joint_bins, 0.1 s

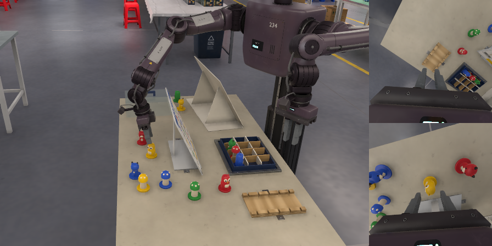R joints 86 17 -127 49 -60 32 -14, 575 -200 93, -16 13 -98, -61 -79 0, 50. L joints 136 68 -136 106 -83 15 -54, 437 383 312, 0 -1 -100, 5 -100 1, 20. Torso joints 841. Base. Camera 1290 903 840, -56 -69 -46, -78 62 3

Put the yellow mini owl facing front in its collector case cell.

124 127 128 126 131 127 128 115 128 128 128 128 128 128 128 47 128 128 128 128
